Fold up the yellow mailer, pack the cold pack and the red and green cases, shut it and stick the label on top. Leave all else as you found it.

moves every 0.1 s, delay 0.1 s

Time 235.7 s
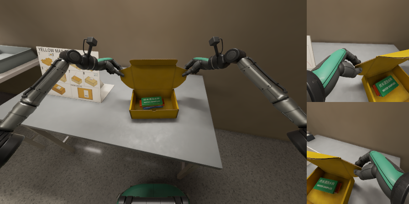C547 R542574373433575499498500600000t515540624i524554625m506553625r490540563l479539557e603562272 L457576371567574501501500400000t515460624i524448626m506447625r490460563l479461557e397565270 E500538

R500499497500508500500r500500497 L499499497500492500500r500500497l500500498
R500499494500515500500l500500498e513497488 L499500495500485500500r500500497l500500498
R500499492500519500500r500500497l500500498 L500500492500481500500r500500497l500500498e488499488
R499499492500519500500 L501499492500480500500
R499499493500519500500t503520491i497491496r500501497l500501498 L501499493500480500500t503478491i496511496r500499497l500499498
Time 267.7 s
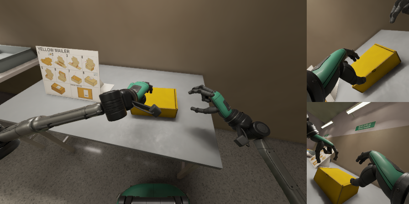C547 R543580326427545551482415550060t515509624i524584625m506584625r490540566l479539560e594593210 L492584331512592536471538412066t515494625i524412625m506413625r490460566l478461560e396561272 E500538

hold
B500502500
B501506500
B503514499
B505522499
B507530498
B508537498
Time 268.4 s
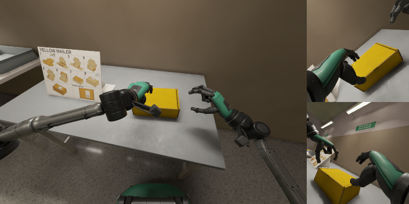C547 R543580326427545551483415549060t515509624i524584625m506584625r490540566l479539560e592593210 L491584331512592536471538412066t515494625i524412625m506413625r490460566l478461560e394561272 E500538

B509543498
B510549498
B512555497
B513561496
B514565496
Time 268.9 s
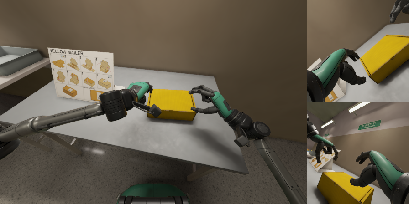C547 R543580326427545551483415549060t515509624i524584625m506584625r490540566l479539560e591593211 L491584331512592536471538412066t515494625i524412625m506413625r490460566l478461560e392561273 E500538

B515568496
B515571496
B516573496
B516575496
B516576496
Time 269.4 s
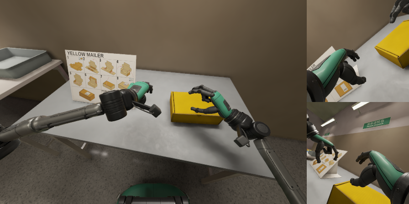C547 R543580326427545551482415549060t515509624i524584625m506584625r490540566l479539560e590593211 L491584331512592536471538412066t515494625i524412625m506413625r490460566l478461560e392561273 E500538

B516576496
B516574497
B516572497
B515569496
B514566496
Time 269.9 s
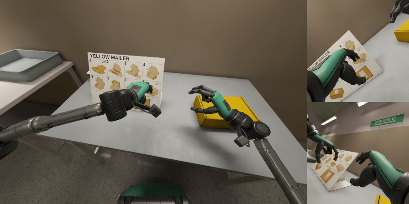C547 R543580326427545551482415550060t515509624i524584625m506584625r490540566l479539560e591593210 L492584331512592536471538412066t515494625i524412625m506413625r490460566l478461560e393561273 E500538

B513562497
B512557497
B511551497
L501500500500500501500 B510545497
R502500500 B508539498
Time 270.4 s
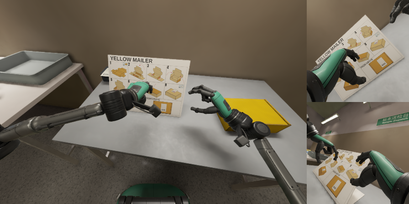C547 R543580326427545551482415550060t515509624i524584625m506584625r490540566l479539560e593593210 L492584331512592536471538412066t515493625i524412625m506413625r490460566l478461560e394561272 E500538

B507532498
B505525499
L502499499 B504517499
B502510500
hold
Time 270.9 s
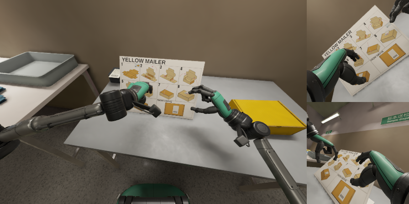C547 R543580327427545551482415550060t515509624i524584625m506584625r490540566l479539560e595593210 L492584331512593536471538412066t515494625i524412625m506413625r490460566l478461560e396561272 E500538

hold
hold
hold
hold
L481490511501503496500i500504500m500503500
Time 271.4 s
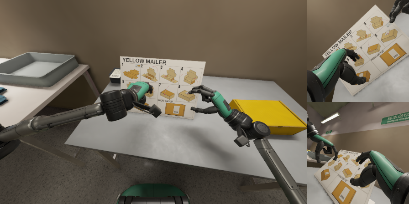C547 R543580327427545551482415550060t515509624i524584625m506584625r490540566l479539560e594593210 L491584331511593536471538412066t515494625i524412625m506413625r490460566l478461560e396561272 E500538

L464480521503505492500t500494499i500510500m500508500
L452474527504506490500t499490500i500513501m500512500
L453475526504507490500t499490500i500513501m500512500
L453476528504506491500t500489500i500512500m500512500
L454478529504505491500t500490500i500506500m500505500
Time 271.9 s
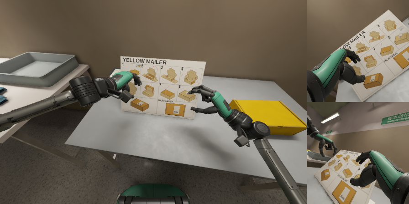C547 R543580327427545551482415549060t515509624i524584625m506584625r490540566l479539560e595593210 L474574342527588539469546417043t515484625i524427626m506425625r490460566l478461560e380549256 E500538

L455479530504504491500t500491500i500504500m500505500
L455481531504504491500t500499500i500503500
L456485534504503491500t501494499i499506499m500506499r500500498l501499498
L458489537505501492500t500499500i500501500m500501500r500499500l501500500
L463494541505499493500t500492498i500502499m500502499r500500499l500500499e504498511
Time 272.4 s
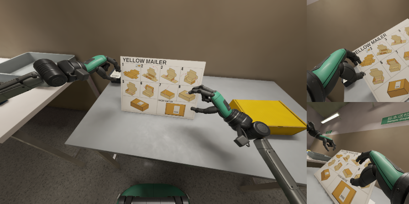C547 R543580327427545551482415549060t515509624i524584625m506584625r490540566l479539560e595593210 L451564358543580543472557422026t515475624i523435625m506433625r490460565l479461559e376543250 E500538

L467499544505498494500t499500500i500497500m500499500r500500501l500500501
L472505548506496496500i500498500
L477510550506496497500t500503501
L482512552505496497500
L484513554505496497500
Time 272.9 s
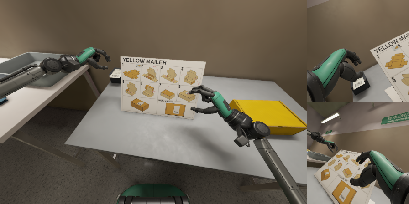C547 R543580327427545551482415550060t515509624i524584625m506584625r490540566l479539560e595593210 L436565383546572553481566427026t515473624i523433625m506433625r490460566l479461559e384552262 E500538

L487514554505496498500
L490514551504496498500
L495510532
L500504512502499499500
hold
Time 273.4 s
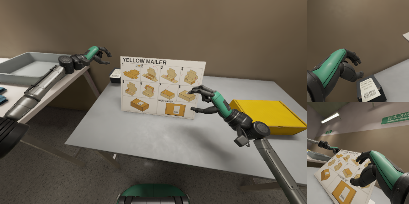C547 R543580326427545551482415550060t515509624i524584625m506584625r490540566l479539560e594593210 L430571405545567559487570430026t515474624i523433625m506433625r490460566l479461559e401560277 E500538

hold
L499513497500499500500t500503500i500497500m500497500
L498528496t500505500i500495500m500495500
L498536495499499500500e504516493
L497534495500499500500e504515494
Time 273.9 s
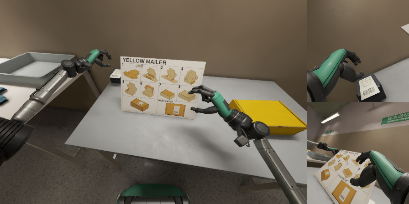C547 R543580327427545551482415550060t515509624i524584625m506584625r490540566l479539560e594593210 L429578404545566560488571430033t515477624i523429625m506430625r490460566l479461559e403565275 E500538

L497534494e507516494
L498534494500499500500t500497500i500502500m500502500
L498532496t500495499i500501500m500501500
L499529498500499500500t501490498i500503499m500503499r500500498l500500498
L499522502t500499500i500499500m500499500r500500501l500501500
